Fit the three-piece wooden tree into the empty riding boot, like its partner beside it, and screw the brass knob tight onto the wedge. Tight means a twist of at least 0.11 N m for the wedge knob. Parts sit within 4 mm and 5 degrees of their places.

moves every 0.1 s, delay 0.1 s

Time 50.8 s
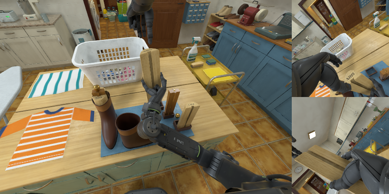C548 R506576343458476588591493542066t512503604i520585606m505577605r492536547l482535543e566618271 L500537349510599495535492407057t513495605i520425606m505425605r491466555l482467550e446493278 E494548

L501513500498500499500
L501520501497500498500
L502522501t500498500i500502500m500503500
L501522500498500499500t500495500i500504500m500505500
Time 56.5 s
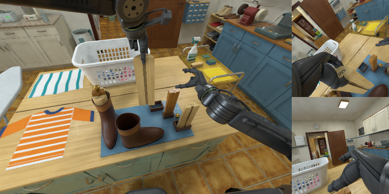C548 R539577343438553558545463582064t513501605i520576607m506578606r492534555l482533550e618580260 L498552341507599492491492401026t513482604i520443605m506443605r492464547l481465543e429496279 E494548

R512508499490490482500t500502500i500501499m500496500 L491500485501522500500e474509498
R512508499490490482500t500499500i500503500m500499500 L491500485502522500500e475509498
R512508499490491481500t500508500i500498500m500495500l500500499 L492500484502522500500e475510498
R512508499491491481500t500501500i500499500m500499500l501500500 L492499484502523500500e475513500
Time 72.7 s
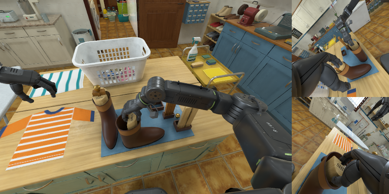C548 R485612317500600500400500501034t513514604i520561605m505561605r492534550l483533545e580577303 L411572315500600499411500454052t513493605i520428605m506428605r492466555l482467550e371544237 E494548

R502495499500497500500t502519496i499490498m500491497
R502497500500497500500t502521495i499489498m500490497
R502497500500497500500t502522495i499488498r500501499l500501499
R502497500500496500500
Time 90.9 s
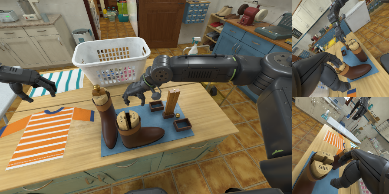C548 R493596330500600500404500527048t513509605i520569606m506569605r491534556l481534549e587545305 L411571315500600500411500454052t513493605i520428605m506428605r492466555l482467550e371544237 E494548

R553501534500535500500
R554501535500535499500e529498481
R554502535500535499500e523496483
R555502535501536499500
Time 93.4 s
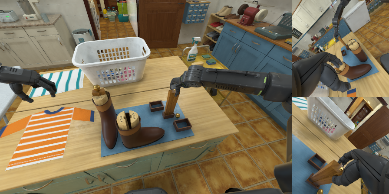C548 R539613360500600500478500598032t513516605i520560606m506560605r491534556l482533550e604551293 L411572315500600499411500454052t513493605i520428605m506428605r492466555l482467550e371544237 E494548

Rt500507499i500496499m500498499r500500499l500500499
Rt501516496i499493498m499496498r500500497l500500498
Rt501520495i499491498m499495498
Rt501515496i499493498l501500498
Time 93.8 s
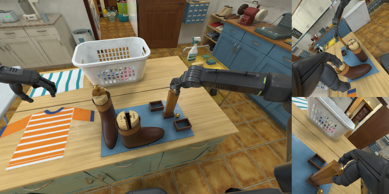C548 R539613360500600500478500598028t512518604i520560606m505558604r491534554l482533548e604551293 L411572315500600499411500454052t513493605i520428605m506428605r492466555l482467550e371544237 E494548

Rt501514497i499489498m500494499r500500498l501501498
Rt502514497i499488497r500500498
Rr500500498l500500498
Rt502515496i498489497r500500498l500500498
R501498499r500500498
R501491499t502514497i498490498m501497499r500500498l500500498
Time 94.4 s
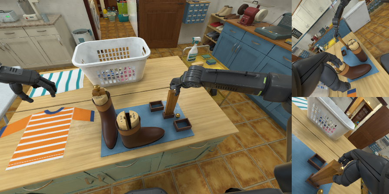C548 R539613360500600500478500598027t512518604i521559605m504556605r492534550l482534545e604551293 L411572315500600499411500454052t513493605i520428605m506428605r492466555l482467550e371544237 E494548

R501481499
R500465499t502515497r500501498l500501499
R500452498500499500500t502516496i498488497m500495498l500501499
R500439498500494500500t502517496e502475496
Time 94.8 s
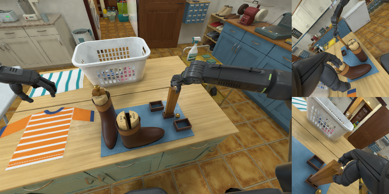C548 R539604360500600500478500597027t513518604i521560606m505557605r492534548l482534543e605547292 L411572315500600499411500454052t513493605i520428605m506428605r492466555l482467550e371544236 E494548

R499434497500488500500t502519495i498486496m500494497r500501499l500501499e503473494
R494433494500481500500t502520494m500493497
R487436489500477500500r500501499
R477442482500474500500m500494498r500501499
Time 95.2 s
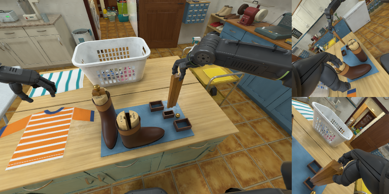C548 R538584360500600500463500593027t513519604i521559606m505556604r492535547l482535543e606540290 L411572315500600499411500454052t513493605i520428605m506428605r492466555l482467550e371544237 E494548

R468446476500473500500
R463449472500473500500
R461450471499473501500e485482509
R462451471499473501500t502518495m501492497e481480511
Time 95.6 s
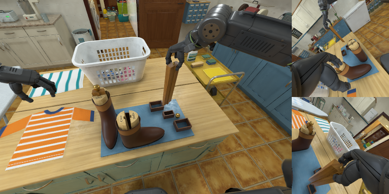C548 R526563351500600501433500574025t513520604i521557605m505557605r492536547l482535542e603533292 L411572315500600499411500454052t513493605i520428605m506428605r492466555l482467550e371544237 E494548

R462452471499473500500e478480512
R460456469500472500500e475481513
R457461467500471500500
R453471465500469501500
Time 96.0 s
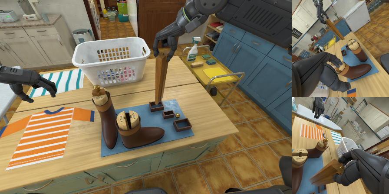C548 R512548340501600501412500548025t513520604i521557605m505557605r492536547l482535542e595526296 L411572315500600499411499454052t513493605i520428605m506428605r492466555l482467550e371544236 E494548

R451481464499468501500
R451491463499468501500e465493517
R451498463499468500500e463491515
R453501464500469500500e462493514
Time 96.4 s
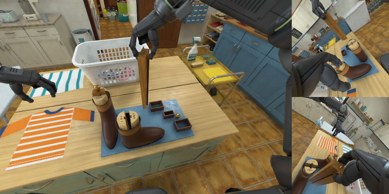C548 R494544328501600500401501512025t513520604i521557605m505557605r492536547l482535542e583523302 L411572315500600499411499454052t513493605i520428605m506428605r492466555l482467550e371544236 E494548

R456501466500471501500e461499515
R465500472500477501500e466503513
R476500480499484501500e475503509
R488500488499491501500
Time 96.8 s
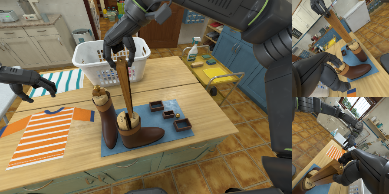C548 R481544319501600500402501482025t513520604i521557605m505557605r492536547l482535542e572523306 L411572315500600499411500454052t513493605i520428605m506428605r492466555l482467550e371544237 E494548

hold
hold
hold
Rt503518495i496488496
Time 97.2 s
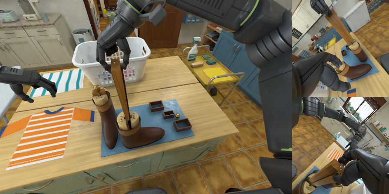C548 R480544317500600500402500478025t513520604i521557605m505557605r492536547l482535542e570523306 L412572315500600499411500454052t513493605i520428605m506428605r492466555l482467550e371544236 E494548

R501500499
R502503499500498500500
R503506499500497500500
R503509499
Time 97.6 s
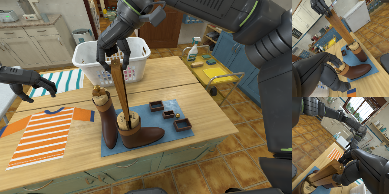C548 R480545317500600500403500477025t514520604i521557605m505557605r492536547l482535542e570524307 L411572315500600499411500454052t513493605i520428605m506428605r492466555l482467550e371544236 E494548

R503510499
R502511499
R502511498
R501512498t501518495
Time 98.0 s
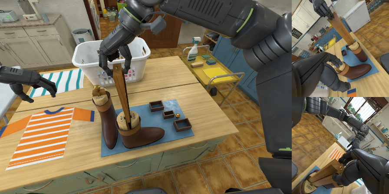C548 R480550318500600499403500476025t514520604i521557605m505557605r492536547l482535542e571526307 L411572315500600499411500454052t513493605i520428605m506428605r492466555l482467550e371544236 E494548

R502514498
R502518499
R503522499
R503522499500499501500e503510502
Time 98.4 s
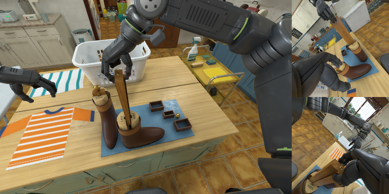C548 R480555317500600499403500476025t514520604i521557605m504557605r492536547l482535542e572529308 L411572315500600499411500454052t513493605i520428605m506428605r492466555l482467550e371544236 E494548

R503519499
R502512498
Rt500518495
hold
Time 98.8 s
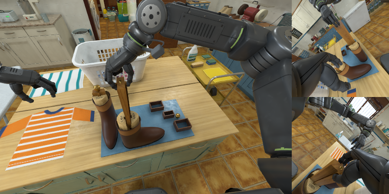C548 R480562318499600499403499475025t514520604i521557605m504557605r492536547l482535542e574532308 L411572315500600499411500454052t513493605i520428605m506428605r492466555l482467550e371544236 E494548

hold
R502506498
R502515499
R502524499500499500500
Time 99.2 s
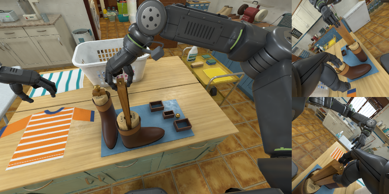C548 R481564318499600500403499475025t513520604i521557605m504557605r492536547l482535542e574533309 L411572315500600499411500454052t513493605i520428605m506428605r492466555l482467550e371544237 E494548

R502528499
R501530499500498501500
R501531498500498501500e502516502
R501531498e501515502
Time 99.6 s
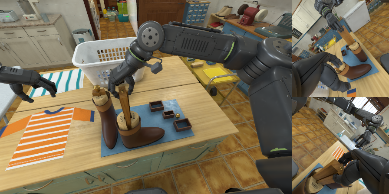C548 R480574318498600499404498473025t513520604i521557605m504557605r492536547l482535542e575539309 L411572315500600499411500454052t513493605i520428605m506428605r492466555l482467550e371544236 E494548

R502531498500499500500e500516502
R502531499500499500500e499516502
R501532499e501515501
R501532499
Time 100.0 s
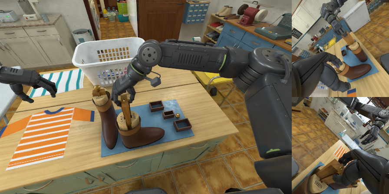C548 R480586318499600499404498472025t513520604i520557605m504557604r492536547l482535542e575544310 L411572315500600499411500454052t513493605i520428605m506428605r492466555l482467550e371544236 E494548

R501531498
R501529498
R501527499500499500500
R501524499
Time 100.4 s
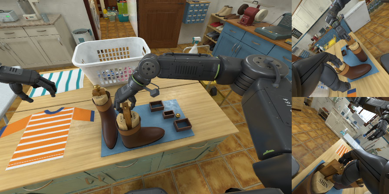C548 R480596318499600499404498472025t513520604i520557605m504557604r492536547l482535542e575550310 L411572315500600499411500454052t513493605i520428605m506428605r492466555l482467550e371544237 E494548

R502521499
R502517498
R501514499
R501511499
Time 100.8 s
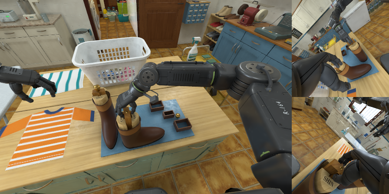C548 R480603318499600499404498471025t513520604i520557605m504557604r492536547l482535542e575554310 L411572315500600499411500454052t513493605i520428605m506428605r492466555l482467550e371544236 E494548

R501509499
R502506499
hold
hold
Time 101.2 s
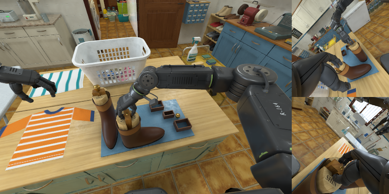C548 R480606318498600499404498471025t513520604i520557605m504557604r492536547l482535542e574555310 L411572315500600499411500454052t513493605i520428605m506428605r492466555l482467550e371544237 E494548

Rt500514497i498491498m501494498
Rt500505499i499497499m500498499
Rt500499500i500501500m500501500
Rt500499500i500501500m500501500
Rt500498500i500502500m500502500
Rt500498500i499502500m500503500
Rt500495500i499507500m501507500r500499501l500500501
Rt500493500i499510500m501511501
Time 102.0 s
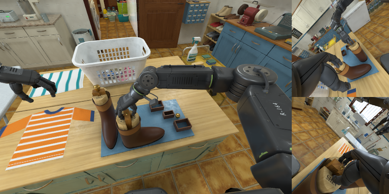C548 R480606318498600499404498471033t513516604i521561605m504561604r492536547l482535543e574555310 L411572315500600499411500454052t513493605i520428605m506428605r492466555l482467550e371544237 E494548

Ri499511500m502511501r500499505l500499503
Ri499506500r500499504l501498505
Rt500497500i499501500m501501500l500499504
Ri500498500m500498500r500499504l500500502
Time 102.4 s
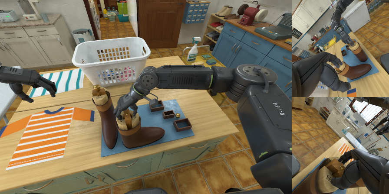C548 R480606318499600499404498471048t513511604i520571605m506571605r492534551l482533547e574555310 L411572315500600499411500454052t513493605i520428605m506428605r492466555l482467550e371544237 E494548

Rl500500501
Rt500500501r500500503l500500501
Rl501499502
hold
R501498499
R501493499e498494501
